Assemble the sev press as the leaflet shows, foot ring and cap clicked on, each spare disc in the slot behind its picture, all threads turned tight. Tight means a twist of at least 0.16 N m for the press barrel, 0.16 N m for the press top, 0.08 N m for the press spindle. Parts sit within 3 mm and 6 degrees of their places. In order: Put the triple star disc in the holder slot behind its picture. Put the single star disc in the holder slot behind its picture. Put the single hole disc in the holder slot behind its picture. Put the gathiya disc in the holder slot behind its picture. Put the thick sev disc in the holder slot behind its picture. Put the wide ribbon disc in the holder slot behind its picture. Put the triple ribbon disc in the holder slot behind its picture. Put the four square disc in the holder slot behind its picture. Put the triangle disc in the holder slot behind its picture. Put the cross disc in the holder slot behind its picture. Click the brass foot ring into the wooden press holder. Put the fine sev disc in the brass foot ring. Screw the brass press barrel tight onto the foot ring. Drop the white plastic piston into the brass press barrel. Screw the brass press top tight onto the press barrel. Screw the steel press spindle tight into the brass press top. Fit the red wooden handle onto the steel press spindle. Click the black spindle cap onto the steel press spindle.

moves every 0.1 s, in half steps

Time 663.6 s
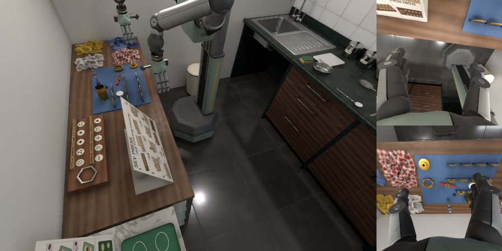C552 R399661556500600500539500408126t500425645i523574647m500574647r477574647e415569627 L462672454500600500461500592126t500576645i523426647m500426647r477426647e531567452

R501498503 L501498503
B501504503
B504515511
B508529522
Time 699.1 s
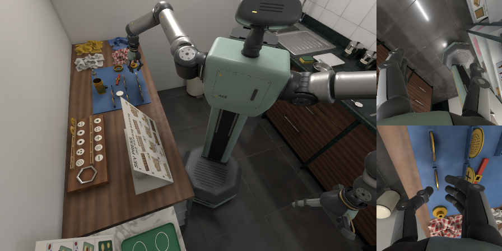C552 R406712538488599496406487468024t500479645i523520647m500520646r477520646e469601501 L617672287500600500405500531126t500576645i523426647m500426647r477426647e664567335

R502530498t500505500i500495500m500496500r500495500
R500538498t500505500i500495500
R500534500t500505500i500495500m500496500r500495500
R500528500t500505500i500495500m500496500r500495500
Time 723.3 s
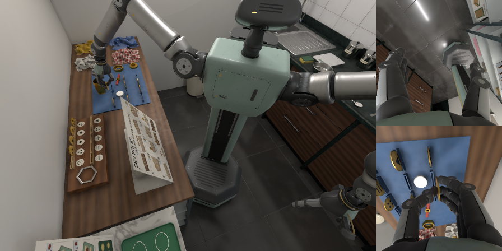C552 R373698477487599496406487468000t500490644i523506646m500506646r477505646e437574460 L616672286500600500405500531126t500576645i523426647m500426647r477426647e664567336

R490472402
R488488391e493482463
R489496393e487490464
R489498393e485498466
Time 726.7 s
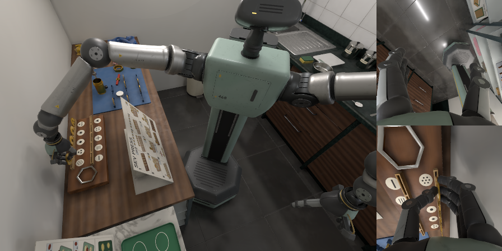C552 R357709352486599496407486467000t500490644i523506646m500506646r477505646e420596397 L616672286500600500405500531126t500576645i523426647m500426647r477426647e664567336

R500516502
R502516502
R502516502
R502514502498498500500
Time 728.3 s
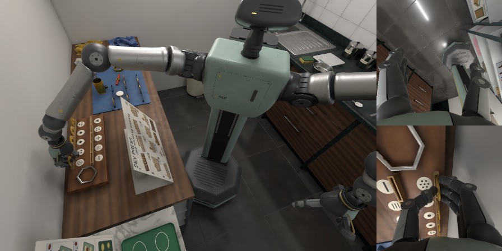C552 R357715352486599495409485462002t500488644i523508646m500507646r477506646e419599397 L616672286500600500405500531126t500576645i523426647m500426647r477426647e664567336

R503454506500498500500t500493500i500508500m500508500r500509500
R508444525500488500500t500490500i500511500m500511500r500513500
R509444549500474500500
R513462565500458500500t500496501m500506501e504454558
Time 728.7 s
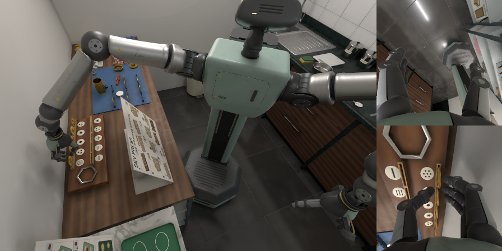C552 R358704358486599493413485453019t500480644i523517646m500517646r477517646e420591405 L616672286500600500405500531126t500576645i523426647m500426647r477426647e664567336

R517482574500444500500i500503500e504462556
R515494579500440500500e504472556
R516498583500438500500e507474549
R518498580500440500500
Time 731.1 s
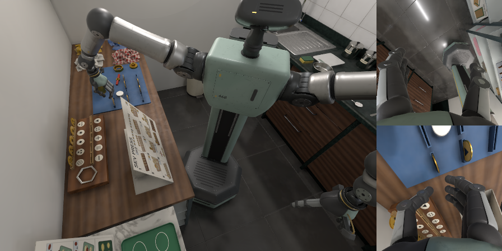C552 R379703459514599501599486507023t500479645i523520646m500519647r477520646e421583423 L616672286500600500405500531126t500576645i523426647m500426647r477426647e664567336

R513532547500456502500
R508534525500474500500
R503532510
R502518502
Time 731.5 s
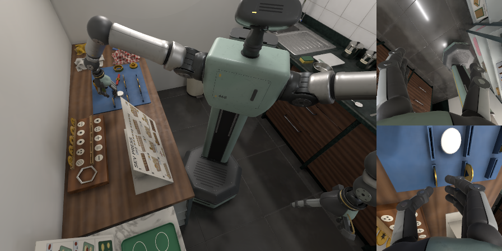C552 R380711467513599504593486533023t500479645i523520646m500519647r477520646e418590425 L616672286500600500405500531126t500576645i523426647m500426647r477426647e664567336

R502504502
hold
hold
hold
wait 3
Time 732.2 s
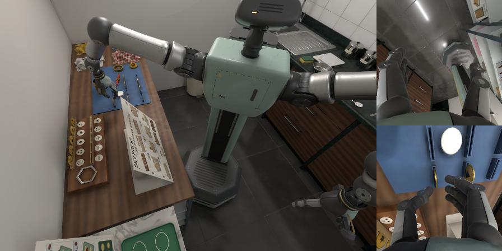C552 R380712467513599504594486533023t500479645i523520646m500519647r477520646e418590425 L616672286500600500405500531126t500576645i523426647m500426647r477426647e664567336

R500514502t500502500i500499500m500498500r500499500
R497530505t500506500i500496500m500495500r500495500
R497536505
R499536504t500506500i500496500m500495500r500495500
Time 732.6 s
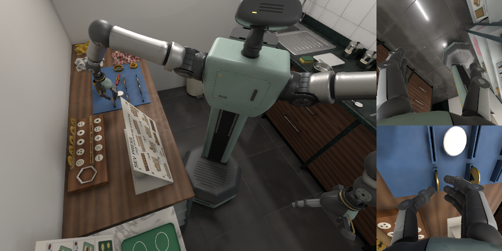C552 R380717468513599504594486533016t500482645i523517646m500516647r477517647e417594427 L616672286500600500405500531126t500576645i523426647m500426647r477426647e664567336

R500528502t500506500i500496500m500495500r500495500
R502520500t500506500i500496500m500495500r500495500
R502508502t500506500i500496500m500495500r500495500
Rt500506500i500496500m500495500r500495500
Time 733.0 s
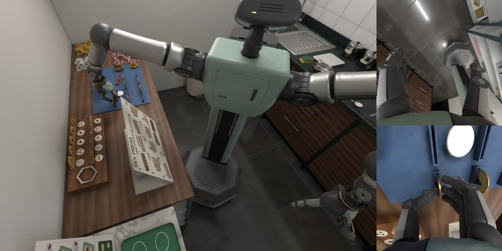C552 R379722468513599504594486533004t500489645i523513646m500510647r477511647e416598429 L616672286500600500405500531126t500576645i523426647m500426647r477426647e664567336

R502498502t500506500i500496500m500495500r500495500
Rt500502500i500495500m500498500r500495500
Rt500500499i500495500m500500499r500499500
R502496502t500503499i500500499m500498499r500499499
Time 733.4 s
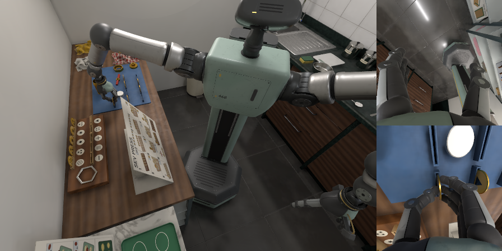C552 R379722468513599504594486533000t500491646i523509647m500509647r477508647e416598429 L616672286500600500405500531126t500576645i523426647m500426647r477426647e664567336

R502478502t500508497i500500499m500496498r500497498
R502458498t500512495i500498499m500494498r500495498
R502436486t500513494i500495498m500493497r500494497
R504428469i500494498r500494498e515450462
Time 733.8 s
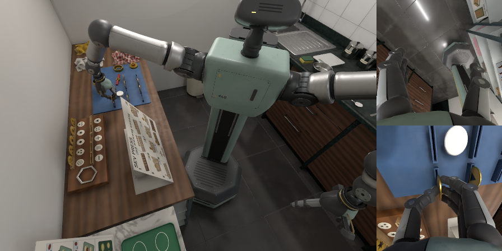C552 R379714467513599504594486533000t500493645i523510647m500508647r477507647e418592426 L616672287500600500405500531126t500576645i523426647m500426647r477426647e664567336

R503440439e517454447
R504464413t500511495m500492498e516462443
R501484397e516468443
R503494393e514478445
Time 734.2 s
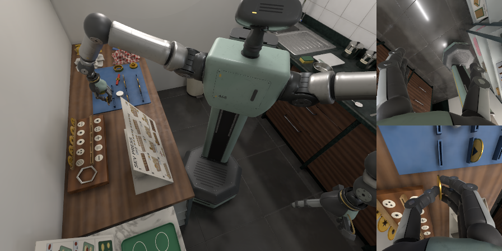C552 R379705449512599504594487532000t500493645i523509646m500508647r477507647e422583414 L616672286500600500405500531126t500576645i523426647m500426647r477426647e664567336

R503498393
R503496394
R505496392
R503498393
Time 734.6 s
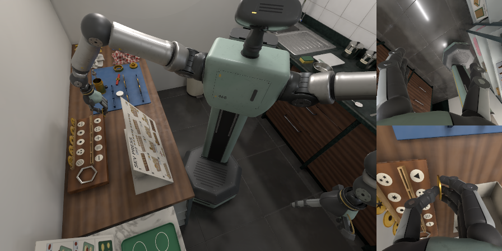C552 R379705425513599504594487532000t500493645i523509646m500508647r477507647e425579403 L616672286500600500405500531126t500576645i523426647m500426647r477426647e664567336

R501498395
R501498393e510490484
R503496394498502500500e507488503
R503494393e502496500
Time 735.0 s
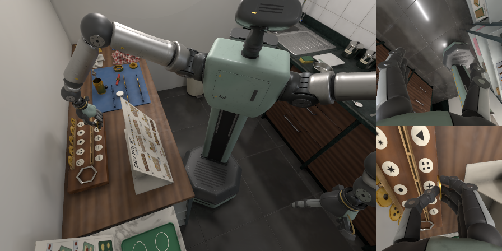C552 R379706400513599504594487532000t500493645i523509646m500508647r477507647e427577399 L616672286500600500405500531126t500576645i523426647m500426647r477426647e664567336

R501496397e499506492
R501498393e494514489
R503498396e494520485
R502498405e495524479
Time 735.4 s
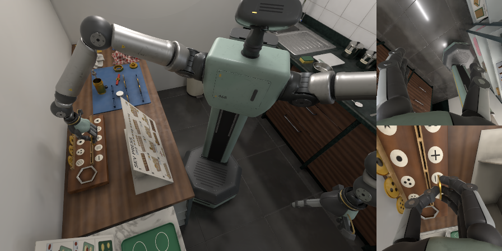C552 R379705377513599504594487532000t500493645i523509646m500508647r477507647e427579397 L616672286500600500405500531126t500576645i523426647m500426647r477426647e664567336

R503498421e498524470
R502500433e498524472
R503504451e493526483
R501508467
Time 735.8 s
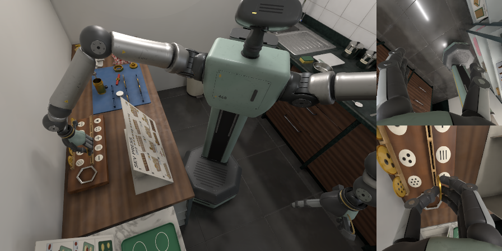C552 R379706363513599504594487532000t500493645i523509646m500508647r477507647e426584393 L616672286500600500405500531126t500576645i523426647m500426647r477426647e664567336

R500506486
R501500496
hold
R502496502
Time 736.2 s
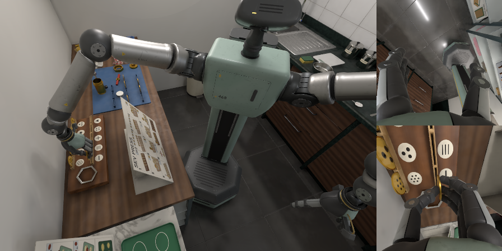C552 R379707359513599504594487532000t500493645i523509646m500508647r477507647e426585391 L616672286500600500405500531126t500576645i523426647m500426647r477426647e664567336

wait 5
R500498502
hold
hold
hold
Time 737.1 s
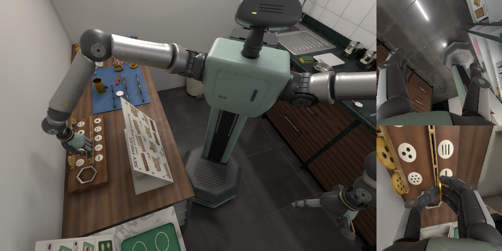C552 R379707360513599503594487532000t500493645i523509646m500508647r477507647e426585392 L616672286500600500405500531126t500576645i523426647m500426647r477426647e664567336

R501504506500498500500
R499512508500494502500
R497516507
R498516502500498500500
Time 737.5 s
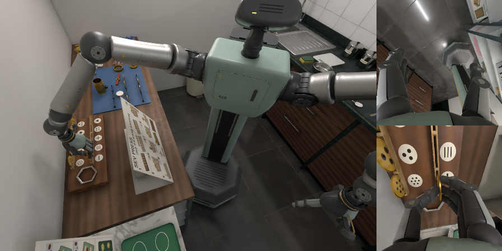C552 R378710360512599504593487534000t500493645i523509646m500508647r477507647e425587391 L617672286500600500405500531126t500576645i523426647m500426647r477426647e664567336

R500518502
R502516502
R502516502
R502514502
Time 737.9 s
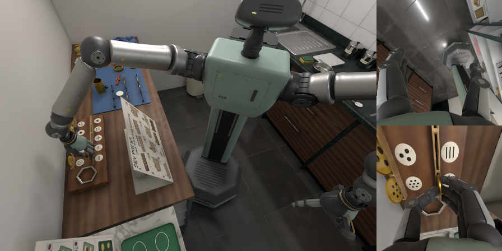C552 R378715360512599504593487534000t500493645i523509646m500508647r477507647e424590390 L616672286500600500405500531126t500576645i523426647m500426647r477426647e664567336

hold
R502500502
hold
hold
R502500502500498500500t500505498i500497499m500496498r500497499
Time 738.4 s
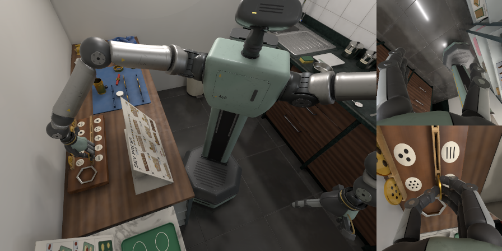C552 R379715360512599504593487534000t500493645i523509646m500508647r477507647e424591390 L617672286500600500405500531126t500576645i523426647m500426647r477426647e664567336

R502500502500496500500t500501500i500499500m500499500r500499500
R500498502500496500500t500499500i500501500m500501500r500501500
R500498502500496500500
R502500502500496500500t500499500i500501500m500501500r500501500
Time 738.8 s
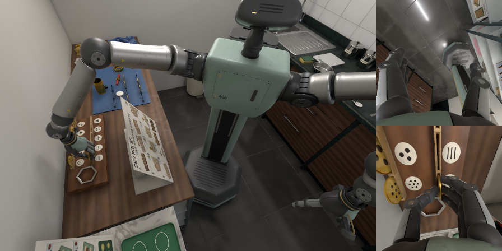C552 R378715360512599505592487537001t500491646i523511647m500509648r477508647e424591389 L617672286500600500405500531126t500576645i523426647m500426647r477426647e664567336

R502496502500496500500i500501500m500501500r500502500
R503474504t500495500i500505500m500505500r500505500
R503452508t500490499i500508500m500507499r500508500
R508442527t500488499i500511500m500509499r500510500
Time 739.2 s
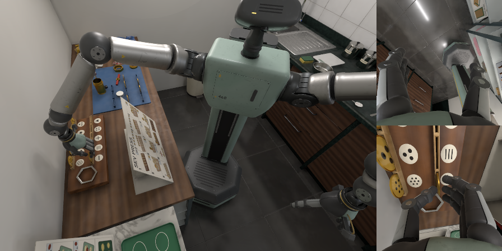C552 R379710361512599505591487539008t500487646i523515647m500513647r477513647e425587391 L616672286500600500405500531126t500576645i523426647m500426647r477426647e664567336

R514442553i500508500m500507499
R519460578t500495500i500504500
R522482596500502500500i500500499
R523494602i500498500
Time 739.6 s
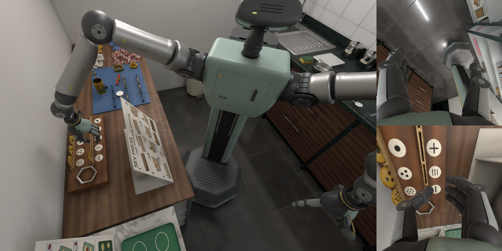C552 R382702376512599504592487538023t500479645i523522647m500520646r477520647e427576401 L617672286500600500405500531126t500576645i523426647m500426647r477426647e664567336

R525498604e508470543
R524500600
R524498600
R525498602502502500500
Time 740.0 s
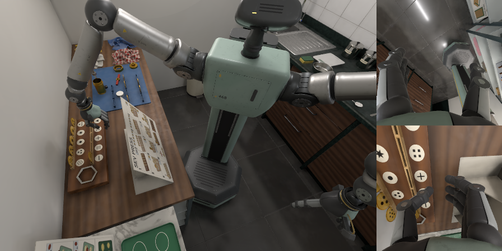C552 R387702399512599504592487538024t500479645i523520647m500520646r477520647e429570412 L616672286500600500405500531126t500576645i523426647m500426647r477426647e664567336

R525498605
R525498602500502500500
R525498602e508488529
R524500600e505492523
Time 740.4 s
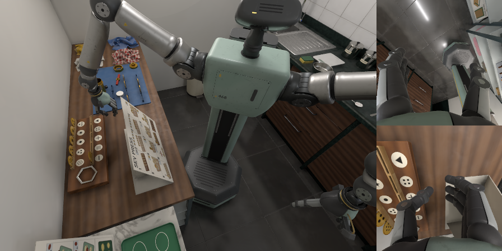C552 R394702424512599504592487536024t500479645i523520647m500520646r477520647e431566421 L617672287500600500405500531126t500576645i523426647m500426647r477426647e664567336

R524500600500502500500e504494528
R525498602
R525498604
R525500604
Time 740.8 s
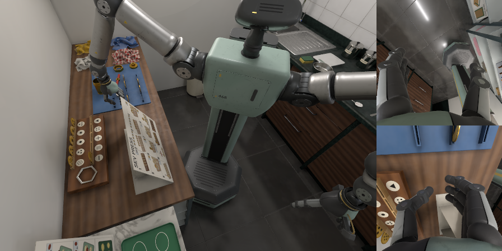C552 R399702446512599504593487535024t500479645i523520647m500520646r477520647e432565428 L617672286500600500405500531126t500576645i523426647m500426647r477426647e664567336

R525500602500502500500
R525498602
R527498601
R529500601502502500500
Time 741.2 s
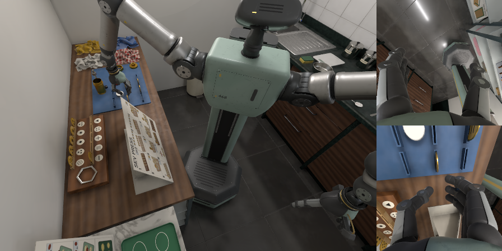C552 R404702466512599504593487535024t500479645i523520647m500520646r477520647e432567435 L616672286500600500405500531126t500576645i523426647m500426647r477426647e664567336

R531500601
R536500598500502500500
R540498597
R541502591
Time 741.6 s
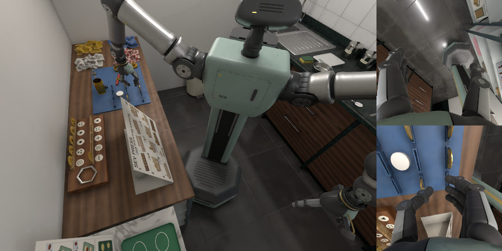C552 R412702490513599504593487533024t500479645i523520647m500520646r477520647e431570443 L616672286500600500405500531126t500576645i523426647m500426647r477426647e664567336

R538506581
R529520562500502500500
R520534544
R511538523
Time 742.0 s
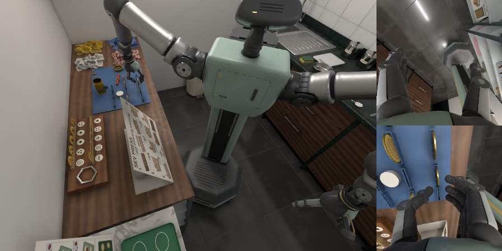C552 R418708502513599504594487533024t500479645i523520647m500520646r477520647e430577451 L617672286500600500405500531126t500576645i523426647m500426647r477426647e664567335

R505532509
R502518502
hold
hold
hold
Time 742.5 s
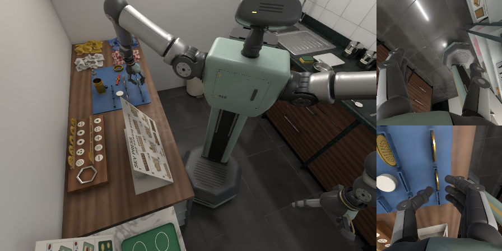C552 R418712502513599504594487533024t500479645i523520647m500520646r477520647e428581452 L616672286500600500405500531126t500576645i523426647m500426647r477426647e664567335

hold
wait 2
R502514502t500504500i500496500m500497500r500495500
R502528502t500505500i500495500m500495500r500494500
R502534502t500505500i500495500r500494500
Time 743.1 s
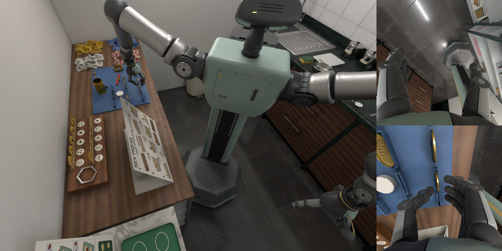C552 R418715502513599504594487533019t500481645i523517647m500518647r477517647e427584453 L617672286500600500405500531126t500576645i523426647m500426647r477426647e664567335

R502534502t500505500i500495500m500495500r500494500
R502528500t500505500i500495500m500495500r500494500
R502520500t500505500i500495500m500495500r500494500
R502508502t500505500i500495500m500495500r500494499
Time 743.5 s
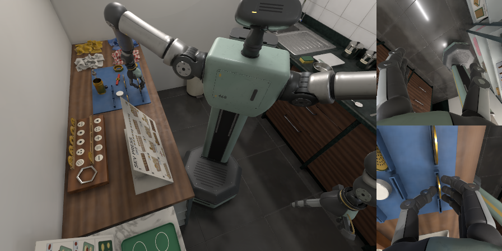C552 R418721502513599504594487533008t500486645i523512647m500512647r477510647e426589454 L616672286500600500405500531126t500576645i523426647m500426647r477426647e664567335

Rt500505500i500495500m500495500r500494499
R502498502t500505500i500494500m500495500
Rt500501500m500495500r500499500
Rt500504498i500498499m500499499r500498499
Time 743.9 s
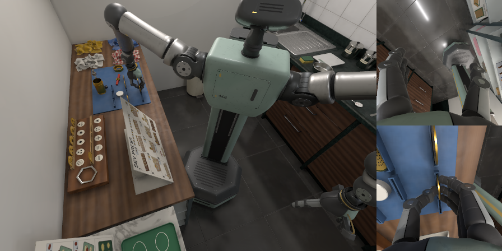C552 R418721502513599504594487533000t500489646i523507647m500507647r477506647e426589454 L616672286500600500405500531126t500576645i523426647m500426647r477426647e664567335

R502496502t500508496i500497498m500498498r500496498
R502478502t500512494i500496497m500497498r500494497
R502456500
R499436496i500495497m500496498r500494497
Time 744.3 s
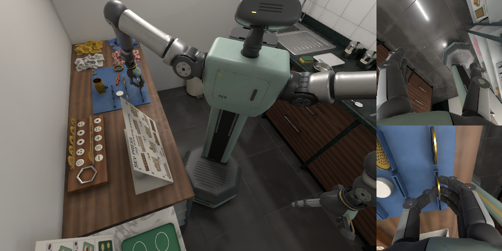C552 R418717502513599504594487533000t500491645i523507646m500507646r477506646e427585453 L616672286500600500405500531126t500576645i523426647m500426647r477426647e664567335

R494422487i500494498r500494498
R485422464
R475434439
R464458420
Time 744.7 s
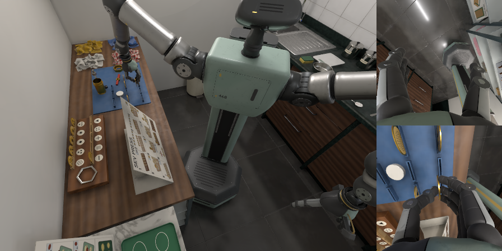C552 R414701494512599504594487532000t500491645i523507647m500507646r477506647e432571446 L617672286500600500405500531126t500576645i523426647m500426647r477426647e664567335

R456480407
R456492403
R458496403
R460496403
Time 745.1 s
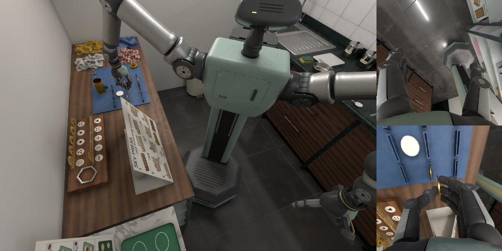C552 R404699473513599504594487532000t500491645i523507647m500507646r477506647e433566436 L616672286500600500405500531126t500576645i523426647m500426647r477426647e664567336

R461494400
R463496400
R465496398e496498460
R465494398
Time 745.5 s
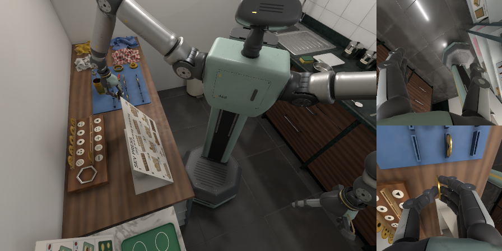C552 R396698451513599504594487532000t500491645i523507647m500507646r477506647e433564429 L616672286500600500405500531126t500576645i523426647m500426647r477426647e664567336

R467496398
R471496397
R471494399
R471494397
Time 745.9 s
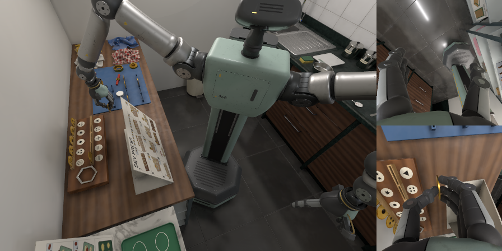C552 R388697428513599504594487532000t500491645i523507647m500507646r477506647e432565422 L616672286500600500405500531126t500576645i523426647m500426647r477426647e664567336

R471496397500502500500
R473496399
R471496397t500510496m500497499r500493497e491520453
R471496397
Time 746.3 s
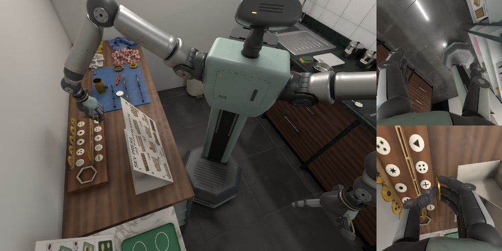C552 R382697407513599504594486532000t500491645i523507647m500507646r477506647e430569413 L616672286500600500405500531126t500576645i523426647m500426647r477426647e664567336

R473496397
R474500403
R478510414
R483526436
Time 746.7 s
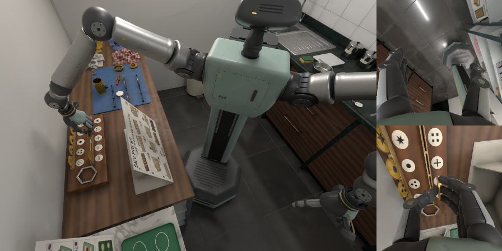C552 R376697385513599504594486532000t500491645i523507647m500507646r477506647e427576403 L616672286500600500405500531126t500576645i523426647m500426647r477426647e664567336

R488538455
R495540479
R499534494
R500518502
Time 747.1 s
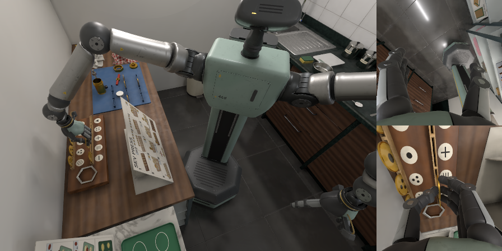C552 R373706376513599504594486532000t500491645i523507647m500507646r477506647e424584399 L616672286500600500405500531126t500576645i523426647m500426647r477426647e664567336

hold
hold
hold
hold
hold
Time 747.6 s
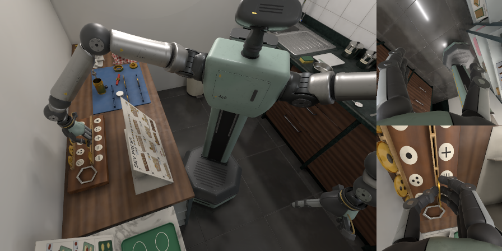C552 R373707376513599504594487532000t500491645i523507647m500507646r477506647e424584399 L616672286500600500405500531126t500576645i523426647m500426647r477426647e664567336

hold
R506504499500498500500
R508514499500494500500
R506518499
R504518499500496502500
